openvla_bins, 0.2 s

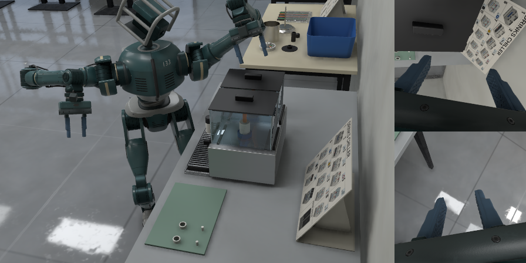R -446 10 1600, 4 100 5, -90 6 -44, 44. L 206 -276 1600, 30 95 9, 89 -24 -40, 85. Base. Camera 1158, -7 -83 -55

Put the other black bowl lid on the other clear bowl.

done
